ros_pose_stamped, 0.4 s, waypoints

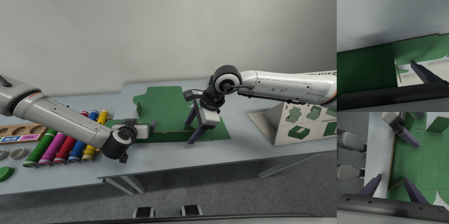R 407 -102 58, 1 24 -97, 100 -2 1, 82. L 498 123 20, 78 -4 -62, 5 100 0, 127. Base. Camera 144 -3 468, 68 -2 -73, -3 -100 0
right_pose: {position: {x: 0.4073, y: -0.1016, z: 0.0581}, orientation: {x: -0.708, y: -0.695, z: -0.090, w: 0.084}}
right_gripper: {position: 0.0820}
left_pose: {position: {x: 0.4979, y: 0.1232, z: 0.0195}, orientation: {x: 0.023, y: 0.899, z: -0.013, w: 0.436}}
left_gripper: {position: 0.1275}
base: {forward: 0.0000, left: 0.0000, turn_left: 0.000}

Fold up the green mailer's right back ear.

right_pose: {position: {x: 0.4351, y: -0.1074, z: 0.0968}, orientation: {x: -0.710, y: -0.694, z: -0.089, w: 0.085}}
right_gripper: {position: 0.0699}
left_pose: {position: {x: 0.5037, y: 0.1268, z: -0.0027}, orientation: {x: 0.021, y: 0.895, z: 0.001, w: 0.446}}
left_gripper: {position: 0.1280}
base: {forward: 0.0000, left: 0.0001, turn_left: 0.000}
